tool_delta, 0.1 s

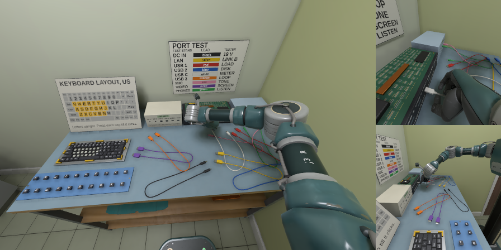R 127 525 534, 0 87 50, 100 1 -1, 6, tips 17 32 106, 18 63 108, 6 43 74, -10 40 66, -22 39 59. Base. Head -4 45. Camera 569, 0 71 70, 100 0 0

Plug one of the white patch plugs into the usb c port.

R495500512500500500501t500500500i500500500m500500501r500500500l500500499 B500500500
